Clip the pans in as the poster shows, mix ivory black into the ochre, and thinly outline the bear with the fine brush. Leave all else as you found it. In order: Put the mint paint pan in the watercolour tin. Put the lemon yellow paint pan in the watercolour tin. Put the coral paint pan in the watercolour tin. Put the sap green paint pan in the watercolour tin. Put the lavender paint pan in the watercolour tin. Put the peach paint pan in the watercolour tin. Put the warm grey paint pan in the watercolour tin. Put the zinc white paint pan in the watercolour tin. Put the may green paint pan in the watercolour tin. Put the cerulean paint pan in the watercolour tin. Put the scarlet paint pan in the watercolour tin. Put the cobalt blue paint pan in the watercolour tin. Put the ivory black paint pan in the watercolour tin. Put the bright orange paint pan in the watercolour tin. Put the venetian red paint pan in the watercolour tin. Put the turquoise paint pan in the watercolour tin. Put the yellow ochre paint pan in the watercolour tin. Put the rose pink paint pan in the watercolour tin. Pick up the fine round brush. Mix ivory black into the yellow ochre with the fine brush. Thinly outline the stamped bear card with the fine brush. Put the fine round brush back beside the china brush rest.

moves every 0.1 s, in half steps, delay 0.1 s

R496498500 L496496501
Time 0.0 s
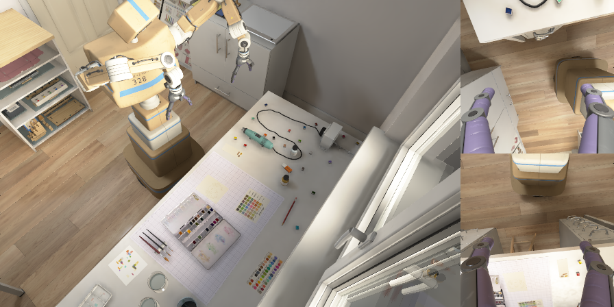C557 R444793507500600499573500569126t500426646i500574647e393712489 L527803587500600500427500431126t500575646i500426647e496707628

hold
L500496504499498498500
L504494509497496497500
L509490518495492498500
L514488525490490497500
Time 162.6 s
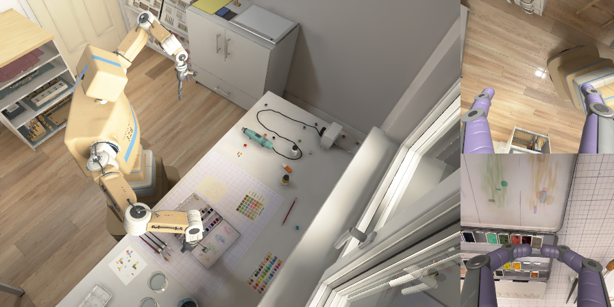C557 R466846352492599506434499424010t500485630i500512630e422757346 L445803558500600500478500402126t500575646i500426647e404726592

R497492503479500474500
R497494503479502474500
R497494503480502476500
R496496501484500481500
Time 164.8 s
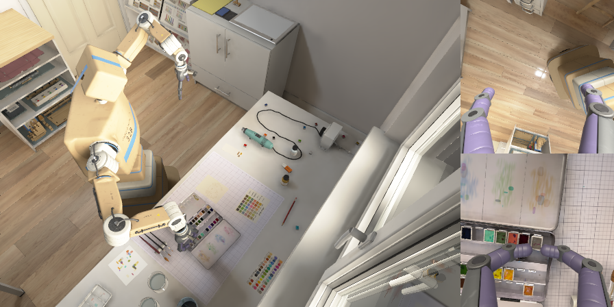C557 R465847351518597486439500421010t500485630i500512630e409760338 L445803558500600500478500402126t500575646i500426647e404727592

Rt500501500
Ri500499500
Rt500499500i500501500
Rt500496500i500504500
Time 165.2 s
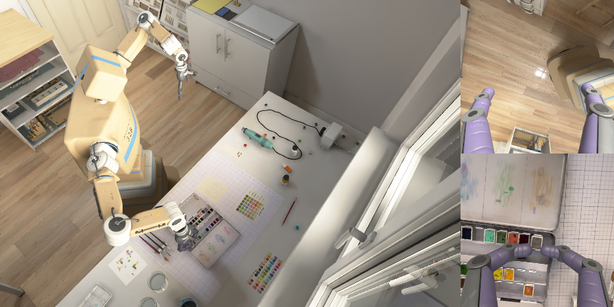C557 R465847351518597486439500421010t500485630i500512631e409759338 L445803558500600500478500402126t500575646i500426647e404727592

hold
Rt500498500i500504500
Ri500503500
hold
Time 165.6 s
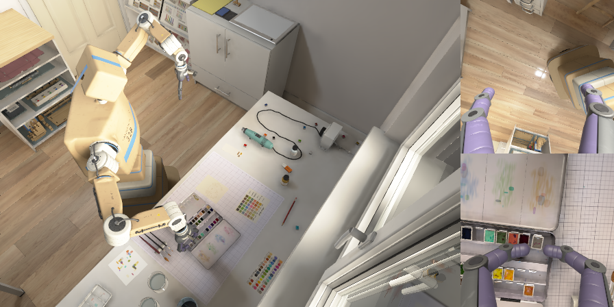C557 R465847351518597486439500421018t500482630i500516630e409759338 L445803558500600500478500402126t500575646i500426647e404727592

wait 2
R498494501t500501500
Rt500503499i500497499
R504494499t500505500i500495500
R509494494
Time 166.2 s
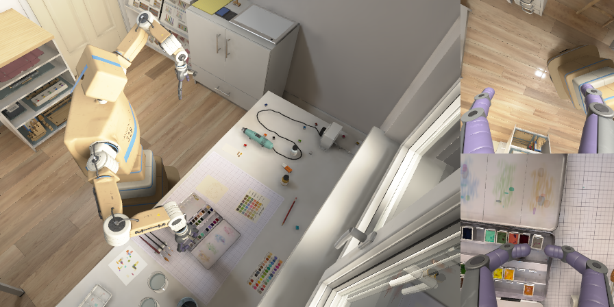C557 R466847351518597486439500421016t500484630i500516630e409759338 L445803558500600500478500402126t500575646i500426647e404727592

R507496495t500503500i500496500
R502496499t500503500i500495500
Rt500503500i500495500
Rt500503500i500495500
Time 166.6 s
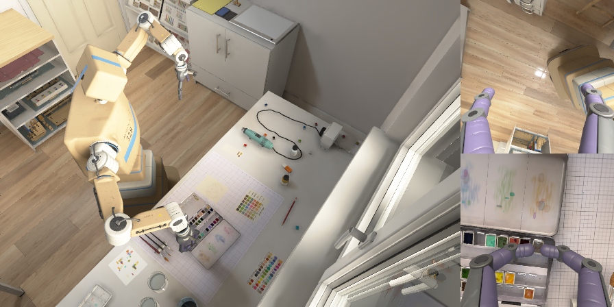C557 R467847350518597486439500421006t500488630i500511630e410759338 L445803558500600500478500402126t500575646i500426647e404727592

Rt500504500i500495500
Rt500504500i500495500
Rt500504500i500497500
Rt500500499i500498499
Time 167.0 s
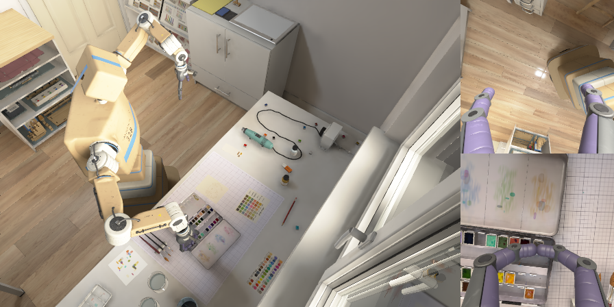C557 R467847350518597486439500421000t500493631i500506631e410759338 L445803558500600500478500402126t500575646i500426647e404727592

R498500501t500502498i500496497
R498502501
R499502503500492500500i500496498
R500500504500486500500t500502499
R500498504
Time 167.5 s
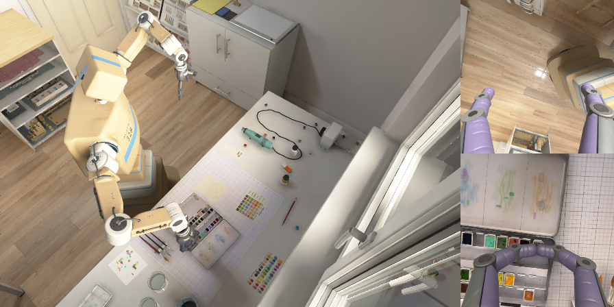C557 R467848350518597486440500420000t500492630i500505630e410759338 L445803558500600500478500402126t500575646i500426647e404727592

R499498503t500503498i500494497
R499500503t500502499i500496498
R498502501
R498502501i500497499
